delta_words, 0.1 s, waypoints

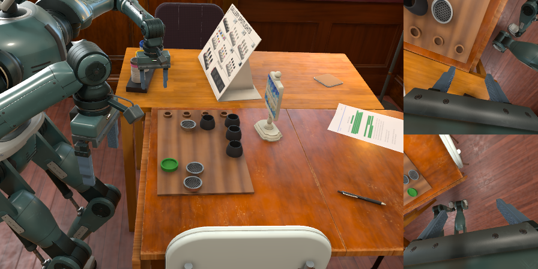R -172 518 628, 1 100 0, -20 0 -98, 110. L -134 708 1288, 1 100 0, -97 1 -22, 67. Base. Camera 838, 3 58 81, 100 -5 0

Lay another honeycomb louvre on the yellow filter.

R away 1 tipleft 1 L right 17 down 9 near 54 tipaway 0 B500500500
